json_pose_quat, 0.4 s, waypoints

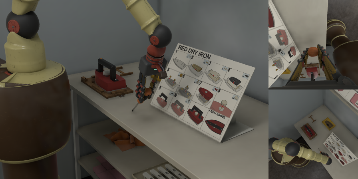R 322 -407 121, 10 35 -93, -96 26 0, 31. Base. Camera -667 -1412 701, 63 68 -37, 74 -68 1
{"arm": {"position": [0.322, -0.407, 0.121], "rotation": [0.147, -0.596, 0.781, 0.113], "gripper": 0.031}, "base": [0.000, 0.000, 0.000]}

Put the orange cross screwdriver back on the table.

{"arm": {"position": [0.314, -0.439, 0.070], "rotation": [0.064, -0.606, 0.792, 0.048], "gripper": 0.028}}
